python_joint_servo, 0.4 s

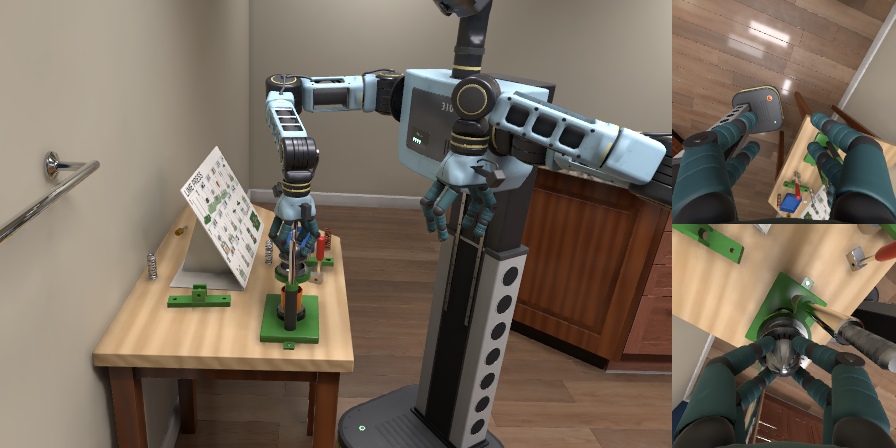R joints 88 28 -101 102 -95 79 71, 433 -61 947, 0 -1 -100, -100 -6 0, 16, tips 19 -16 130, 19 16 130, -19 15 130, -19 -15 130. L joints 84 85 -63 140 -73 104 46, 303 279 1115, -1 0 -100, 98 -18 -1, 54, tips 18 35 131, 19 -35 131, -19 -36 131, -19 35 131. Torso joints 760. Base. Camera 931 864 1455, -50 -77 -39, -85 52 6
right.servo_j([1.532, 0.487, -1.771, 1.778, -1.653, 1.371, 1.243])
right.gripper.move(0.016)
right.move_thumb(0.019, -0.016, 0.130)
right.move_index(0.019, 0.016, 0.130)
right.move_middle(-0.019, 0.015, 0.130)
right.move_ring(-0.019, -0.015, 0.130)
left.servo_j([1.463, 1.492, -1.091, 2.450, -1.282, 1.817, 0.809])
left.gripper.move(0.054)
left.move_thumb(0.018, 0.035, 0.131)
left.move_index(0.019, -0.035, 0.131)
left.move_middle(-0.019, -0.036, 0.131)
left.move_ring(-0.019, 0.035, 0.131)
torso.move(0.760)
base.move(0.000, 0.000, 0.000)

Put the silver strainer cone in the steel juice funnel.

right.servo_j([1.522, 0.488, -1.779, 1.776, -1.668, 1.358, 1.245])
right.gripper.move(0.001)
right.move_thumb(0.019, -0.007, 0.126)
right.move_index(0.019, 0.002, 0.125)
right.move_middle(-0.019, 0.002, 0.125)
right.move_ring(-0.019, -0.003, 0.125)
left.move_middle(-0.019, -0.035, 0.131)
